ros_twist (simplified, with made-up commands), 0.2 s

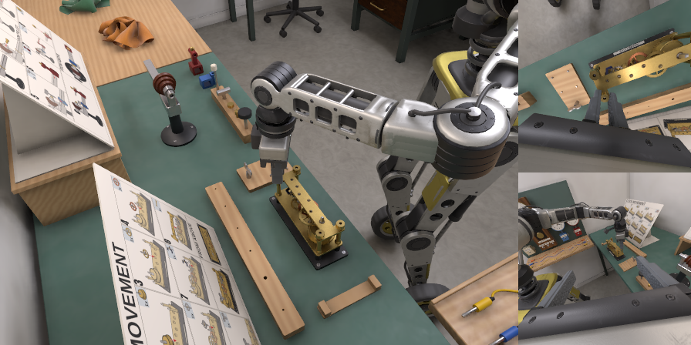R 411 -125 1195, -6 93 -35, 100 7 1, 110. L 484 271 944, 0 0 -100, 18 98 0, 14. Base. Camera 505 815 1536, 2 -68 -73, -100 4 -6

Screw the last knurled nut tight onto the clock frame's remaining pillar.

right_twist: {linear: {x: 0.000, y: 0.000, z: 0.000}, angular: {x: 0.00, y: 0.00, z: 0.00}}
right_gripper: {position: 0.110}
left_twist: {linear: {x: 0.000, y: 0.000, z: 0.000}, angular: {x: 0.00, y: 0.00, z: -0.02}}
left_gripper: {position: 0.029}
cmd_vel: {linear: {x: 0.000, y: 0.000}, angular: {z: 0.00}}
